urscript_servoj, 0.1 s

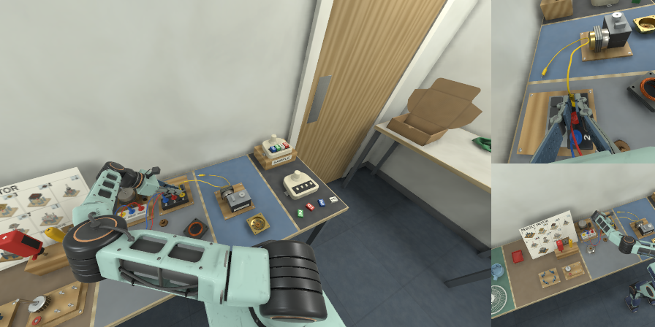R joints -62 85 -67 62 -145 -72 -84, 590 198 87, 12 -59 -80, -98 -19 0, 10. Torso joints 438. Base. Camera -5 101 758, 65 -30 -70, -41 -91 0
servoj([-1.0884, 1.4840, -1.1618, 1.0760, -2.5277, -1.2506, -1.4721])
rq_move(236)
set_torso([0.438])
set_base([0.000, 0.000, 0.0000])

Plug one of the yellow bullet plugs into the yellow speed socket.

servoj([-1.0929, 1.5091, -1.1811, 1.0712, -2.4967, -1.2484, -1.4756])
rq_move(255)
